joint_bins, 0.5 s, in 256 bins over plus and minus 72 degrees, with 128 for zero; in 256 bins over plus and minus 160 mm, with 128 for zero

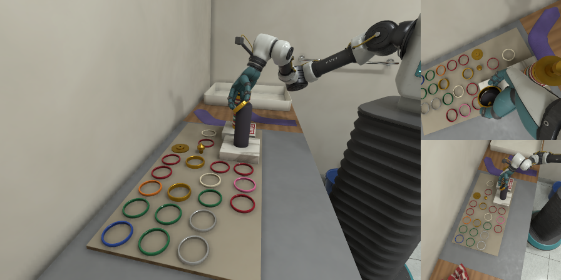R joints 16 55 120 52 -94 126, 491 -384 213, 49 58 -65, 12 -79 -60, 61, tips 15 8 125, 23 81 125, 6 86 125, -9 41 60, -21 41 54. Torso joints 338. Base. Camera 982 186 438, -49 -75 -45, -84 54 2

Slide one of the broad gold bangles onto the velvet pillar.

133 128 128 127 125 126 123 128 127 128 128 128 128 128 128 128 127 128 129 128 127 129 128 128 128 128
